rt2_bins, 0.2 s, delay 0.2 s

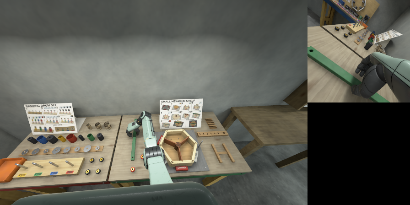R -111 603 47, 0 0 -100, -100 1 0, 39, tips 19 27 149, 30 85 150, 8 85 150, -13 49 79. Base. Head 86 42. Camera 36 84 902, 5 74 -67, 100 -7 0

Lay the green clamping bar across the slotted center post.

0 129 128 118 126 130 130 173 128 130 128 128 128 128 128 126 128 128 128 128 128 128 128 128 128
